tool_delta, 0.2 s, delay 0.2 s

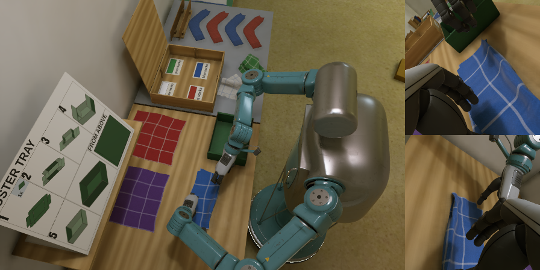R 83 1155 504, -1 100 -1, -65 -1 -76, 47, tips 15 16 124, 21 77 126, 4 78 126. L -44 1212 379, 1 100 2, -20 2 -98, 47, tips 15 -16 125, 21 -78 125, 4 -77 125. Base. Camera 1256, 0 85 52, 100 0 0

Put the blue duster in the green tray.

R504539523500500472500t500500500i500500500m500500500 L489466498499500500499t500500500i500500500m500499499 B500500500
